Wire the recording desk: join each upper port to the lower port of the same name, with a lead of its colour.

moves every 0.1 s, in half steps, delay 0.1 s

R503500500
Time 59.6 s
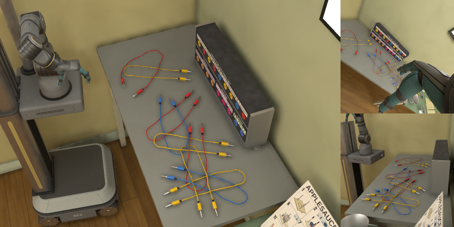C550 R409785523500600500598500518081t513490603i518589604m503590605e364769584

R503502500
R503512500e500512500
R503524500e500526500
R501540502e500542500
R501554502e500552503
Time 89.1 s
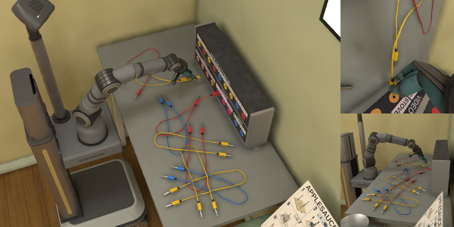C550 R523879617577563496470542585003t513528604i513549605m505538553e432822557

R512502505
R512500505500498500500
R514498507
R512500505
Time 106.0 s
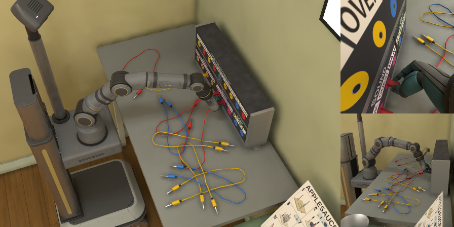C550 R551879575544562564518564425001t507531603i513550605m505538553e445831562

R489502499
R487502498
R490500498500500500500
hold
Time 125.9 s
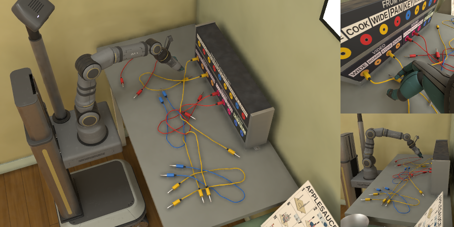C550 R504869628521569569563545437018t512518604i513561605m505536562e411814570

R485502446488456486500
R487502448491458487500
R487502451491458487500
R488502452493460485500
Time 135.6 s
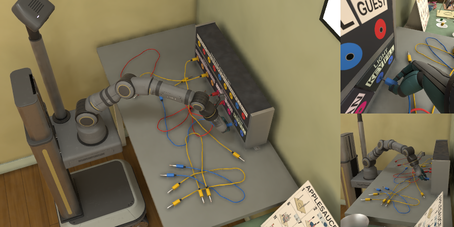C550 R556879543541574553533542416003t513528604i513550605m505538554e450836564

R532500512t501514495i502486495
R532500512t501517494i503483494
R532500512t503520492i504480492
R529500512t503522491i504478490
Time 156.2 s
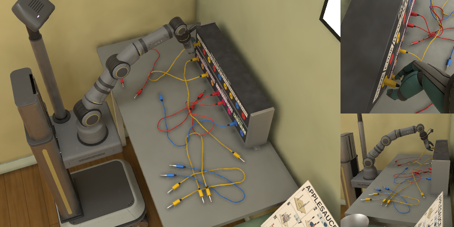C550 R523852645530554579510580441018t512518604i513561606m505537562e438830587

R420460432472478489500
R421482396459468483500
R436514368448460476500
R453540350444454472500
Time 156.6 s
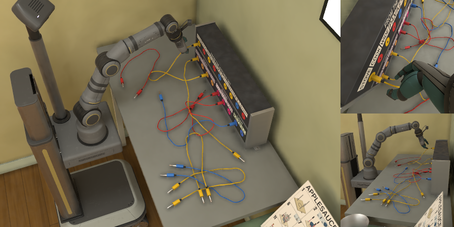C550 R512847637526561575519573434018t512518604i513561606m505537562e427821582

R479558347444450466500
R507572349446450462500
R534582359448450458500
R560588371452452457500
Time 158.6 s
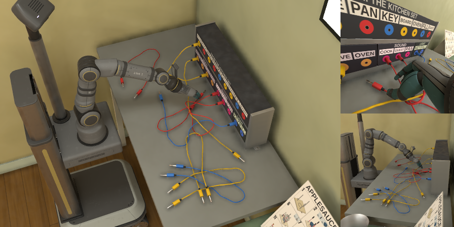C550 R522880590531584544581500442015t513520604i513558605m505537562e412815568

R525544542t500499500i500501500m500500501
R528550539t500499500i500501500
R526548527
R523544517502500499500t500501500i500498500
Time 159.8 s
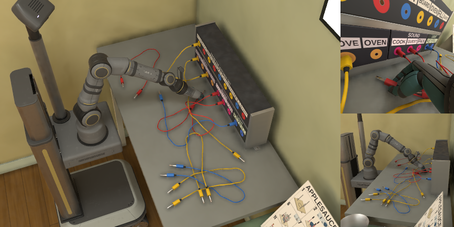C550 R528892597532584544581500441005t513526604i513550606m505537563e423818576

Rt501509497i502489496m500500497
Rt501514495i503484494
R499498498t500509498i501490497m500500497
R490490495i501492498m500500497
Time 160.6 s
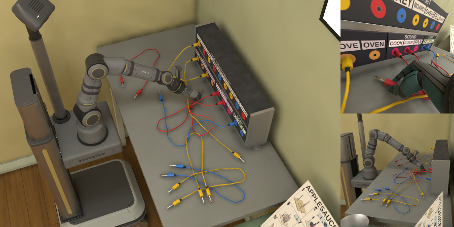C550 R524888596532584544580501440004t513526604i513548606m505537557e419817574

R419368501515522521500t501509498i502491497m500500498
R423358530525530529500t501511497i502489496m500500498
R431356555533538535500t501512496i502487495m500500498
R445364580541544538500t502514496i502486494m500500498
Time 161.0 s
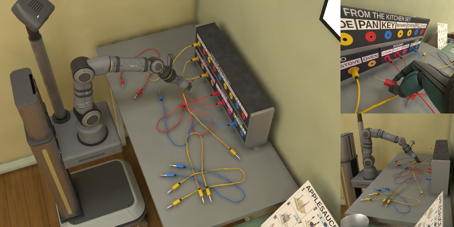C550 R513869596530583548572514432003t512527604i514548606m505537555e406814566

R463378598547548539500t502515495i502484493m500501498
R489408615551550538500t503517495i502483493
R515440622553550534500t503517494
R537478610545542527500
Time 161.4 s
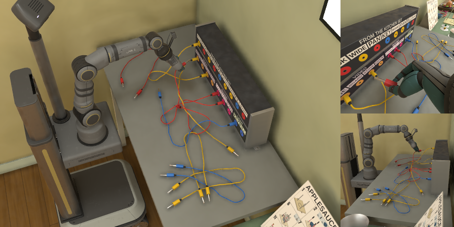C550 R507851611528575560547543423003t512527604i513548605m505538553e408814568

R552504590535532520500
R554520562523522512500
R548526540517514507500
R535522522
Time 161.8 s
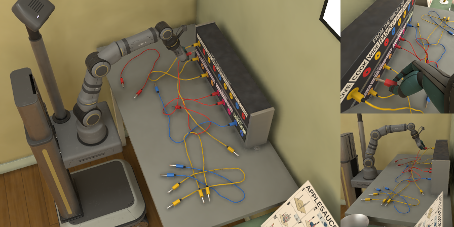C550 R515850625531567568528561426003t512527604i514548606m505538553e420818577

R525518513506504500500t503511497i502488496
R517510504t502507498i501492497
R510506502i501491497
Rt502507498
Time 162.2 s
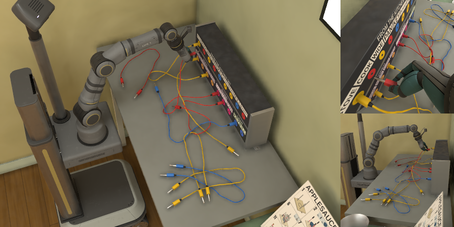C550 R519853628533565569526564428004t512527604i514549606m505538553e425820580

R503502500
hold
R502500499
hold
hold
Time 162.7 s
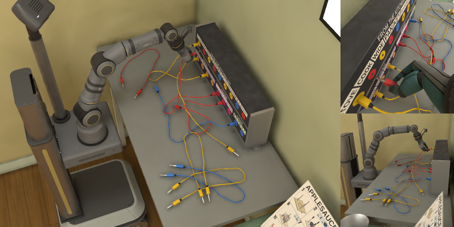C550 R519853628533565569526564428004t513527604i513548606m505538553e425820580

R502498499500502503500
R502500499500504506500
R504500499499508508500
R506500498498508510500
R507498499498508510500
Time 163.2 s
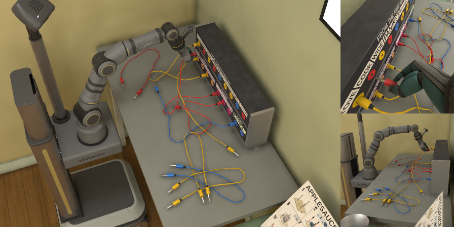C550 R519853628533566568523564427004t513527604i513548606m505538553e426821581

R511500501
R514500504
R514500504
R515498505
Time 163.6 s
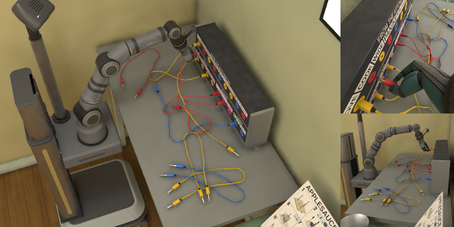C550 R521853628532567567518565426004t513527604i513548606m505538553e429823583

R515500505
R515500505
R515500505
R514498504
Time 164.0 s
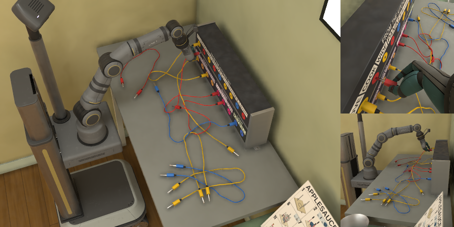C550 R523853629532568566518564426004t513527604i513548606m505538553e432825584

hold
hold
hold
R502500499
hold
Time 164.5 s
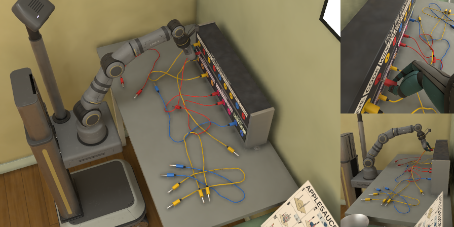C550 R524853629532567567518565426004t513527604i513548606m505538553e434826585

hold
R506500500t501512497i502487496m500500501
R514500504t501514496i502485495
R522500507i503485494
R530500511m500500499
R535500512t503517494i503482492
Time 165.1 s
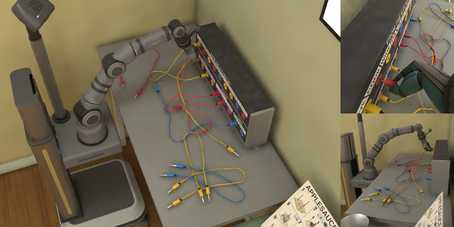C550 R525853630532567567518564426003t511527604i513548606m505538554e435828585

R535500512t503520493i503479491
R530502511t504522491i501477489
R525500507t505525489i499476487
R519502507t507528488i503473485
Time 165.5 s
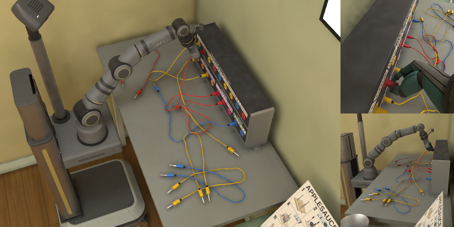C550 R530853631532568566518564426002t509527604i516547606m505538553e442834588

Rt508529487i504472484
Ri505472484
hold
hold
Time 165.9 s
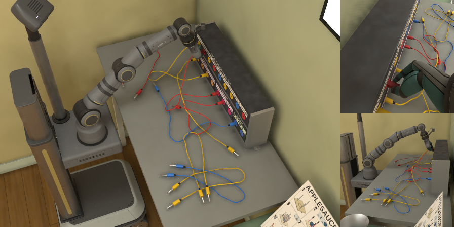C550 R531853631532568566518564426002t506528604i514547606m505538552e445837589

hold
R500504503
R490504498
R487504498
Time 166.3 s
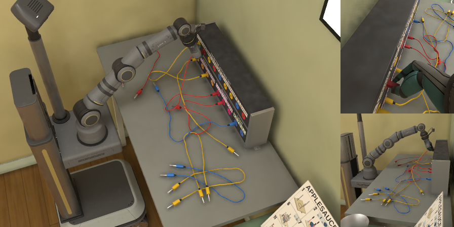C550 R531853631532568566518565426002t506528604i513547606m505538552e445837589

hold
hold
hold
hold
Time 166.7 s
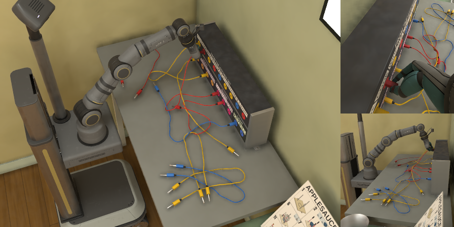C550 R530853631532567567518565426002t509527604i514546605m505538552e441832587

Rt505529486
R499498498500500500500
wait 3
Rt504525490i504476488
Rt501511497i501489496
Rt500499500i500501500
Rt500499500i500501500
Rt500499500i500502500
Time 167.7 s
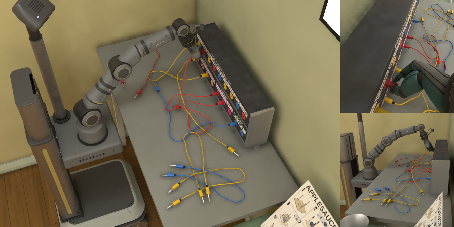C550 R530853631533567566518565426004t508526604i514547606m505538552e441832587

Rt500499500i500502500
Rt500496499i500504499
Rt502491500i499512499m500500502
R502500499t503493500m500499506
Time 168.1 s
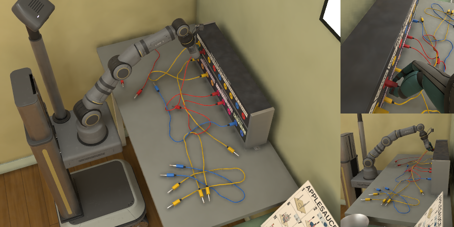C550 R529853631532567567518565426008t508524604i514550606m505538552e440832587

Rt503496500i499508500m500500505
Rt502499500m500500505
Rm500500505
R499498498t501500500
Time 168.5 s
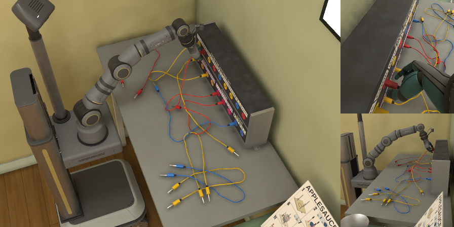C550 R529853631532567567518565426019t511518604i513561605m505537558e441832587

R490494495498498501500m500499503
R477486491498496501500
R456470480494484500500
R436454468489468499500
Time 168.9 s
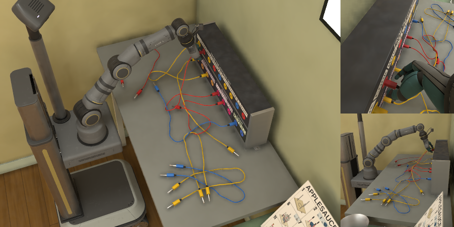C550 R528852631532568566519564426019t512518604i513561605m505537562e440831587

R431454454485450497500
R440468443479436497500
R455488436478426496500
R467502431476424494500
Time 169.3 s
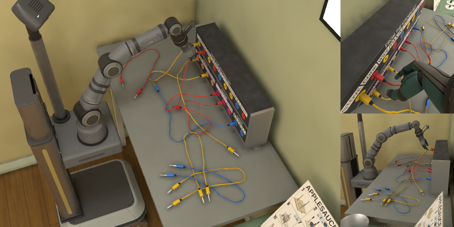C550 R519846625519572567535559427019t512518604i513561605m505536562e431823581

R474512430478424493500
R477516430478424490500
R480518430481426487500
R481520432483426486500
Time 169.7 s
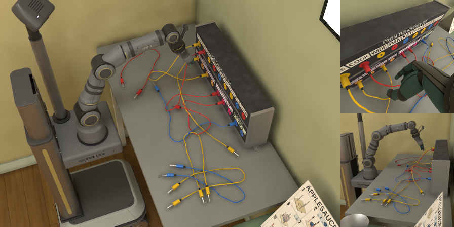C550 R513848615496579561563549440019t512518604i513561605m505536562e425819575

R484520432484428485500
R486522435484430482500
R489522435486432481500
R490524437487434482500
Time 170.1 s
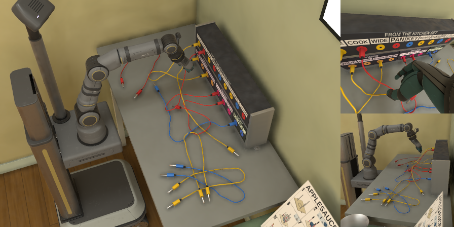C550 R510851604481585549585539465019t512518604i513561605m505536562e420817570

R493524440490434482500
R494524441491436481500
R496524443493438480500
R496526443493440480500
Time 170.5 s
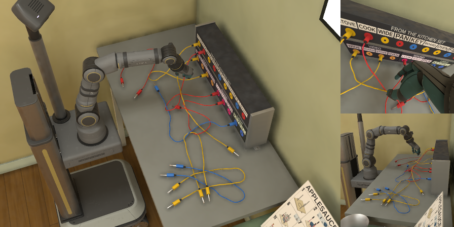C550 R508855595475590537596529495019t512518604i513561605m505536562e417816567

R497528444496440480500
R500528445497440481500
R503530445499440480500
R503534445501440480500
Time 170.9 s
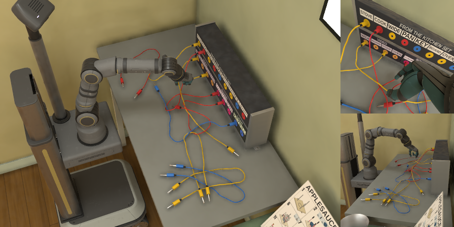C550 R507859586475593526595519525019t512518604i513561605m505536562e417815565

R501540446503440479500
R501544449506440479500
R500546457506444482500
R502546466505452485500
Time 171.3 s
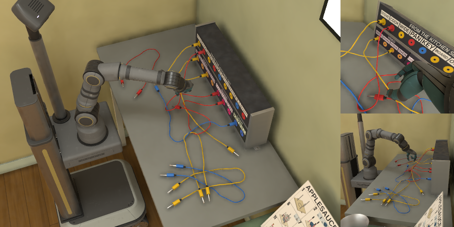C550 R507864578478595520584509553019t512518604i513561605m505536562e420816563

R503540479504464489500
R502532487503476492500
R500520494502486496500
R500512497500492497500
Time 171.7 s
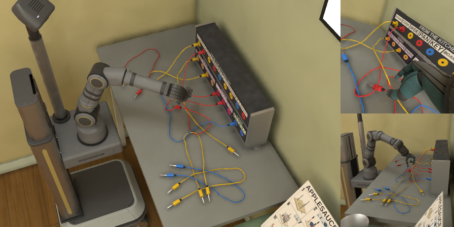C550 R508871573481597518571501571019t512518604i513561605m505536562e425818561

R500506500
hold
hold
hold
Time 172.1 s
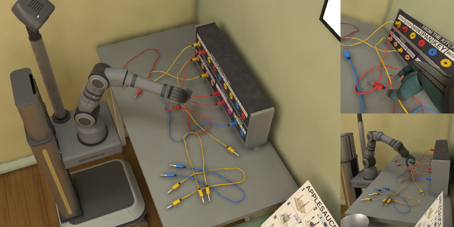C550 R508873573481597517568500573019t512518604i513561605m505536562e425818561

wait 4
R501500502
hold
hold
R493506501499500498500
R484512503497502497500t500504500i500496500
R473524505495502494500t501502500i500499500
R467532508493504492500t500503500i500497500
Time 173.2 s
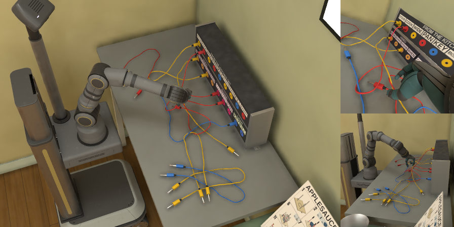C550 R507873573482597517568500573018t512518604i513560605m505536562e424818561

R468540506t501508499i501492499m500500498
R474542507496504495500t500501500i500498500m500501500
R484542503497502497500t500499500i500501500m500500501
R494538505
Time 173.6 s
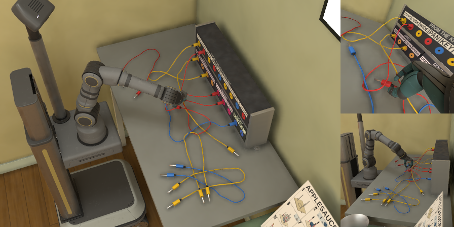C550 R502879574485598514570500572009t513524604i513555605m505536561e419816562

R505528509
R513518515
R516512515
R513512512
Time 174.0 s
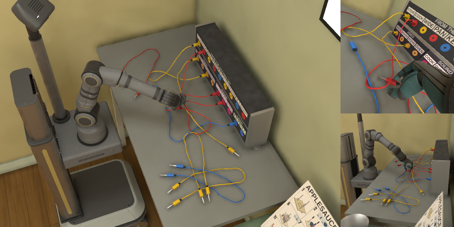C550 R502884575486598513570500571014t513521604i513558605m505536563e419816562

R509514508
R505516503
R503516503
R501512502
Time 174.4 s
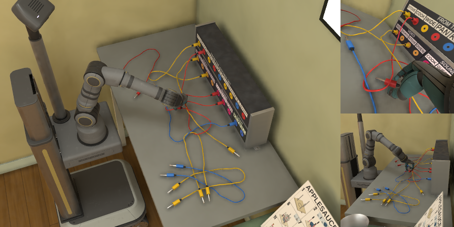C550 R504886577486598513570500571014t513521604i513558605m505536563e421817562

R501508502
R502504499
R502502499
hold
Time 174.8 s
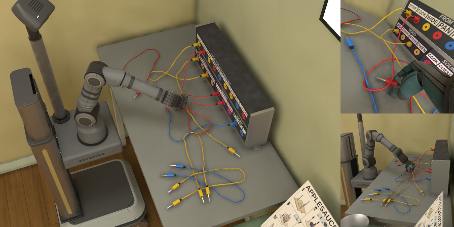C550 R504887577486598513570500571014t513521604i513558605m505536563e421817562

Rt500504500i499496500
hold
Ri500496500
R500500500t500503500i500495500
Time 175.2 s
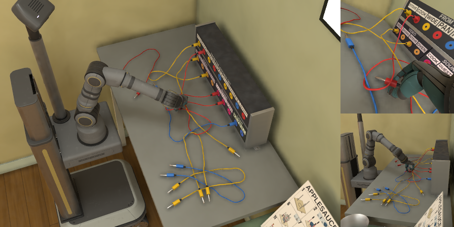C550 R504887577486598513570500571011t513523604i512556605m505536563e421817562

Rt500503500
Ri501495500
Rt500503500i501495500
Rt500503500i501495500
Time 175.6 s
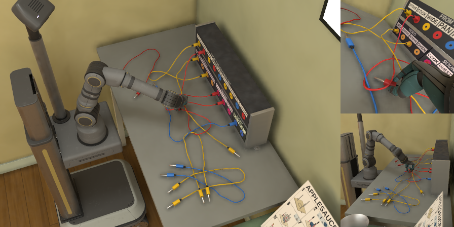C550 R504887577486598513570500571005t513526604i513551605m505536563e421817562

Rt500502500i500497499
Rt501507498i501492497m500500498
Rt501512496i502488495m500500497
Rt501513496i502487495
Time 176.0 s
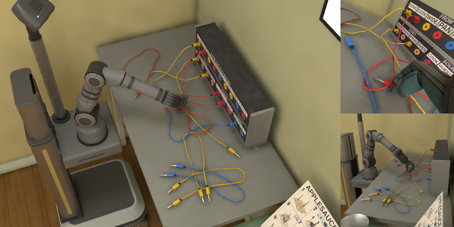C550 R504887577486598513570500571004t513526604i513549605m505536563e421817562

Rt501513496i502487495m500500497
Rm500500497
hold
Rm500500497
hold
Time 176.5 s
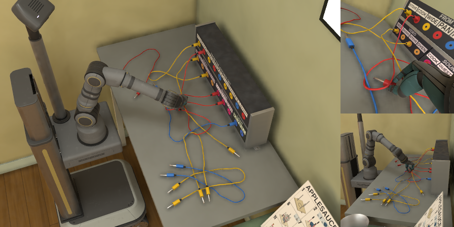C550 R504887577486598513570500571002t513527604i513548605m506537557e421817562

hold
Rt501507498i501494498
R501500502t500500499i500499500m500500501
R501502502t500499500i500501500
R500506500t500498500i500501500
Rt500498500i500502499
